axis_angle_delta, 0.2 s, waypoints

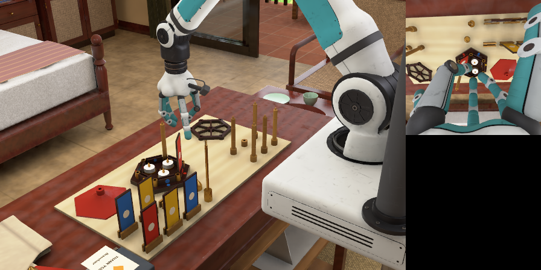R 584 -58 248, 1 -1 -100, 83 56 1, 20, tips 0 -18 147, 113 -37 129, 10 14 146, -11 14 147, -113 -36 129. Base. Camera -240 844 875, 56 -67 -49, -78 -62 -4

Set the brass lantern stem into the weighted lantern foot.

position: -3.2 0.0 0.0; rotation: -0.02 0.02 1.00 25.5; gripper: 2.0; thumb: 0.0 0.0 0.0; index: 0.0 0.0 0.0; middle: 0.0 0.0 0.1; ring: 0.0 0.0 0.0; little: 0.0 0.0 0.0
base: 0.1 0.1 0.0
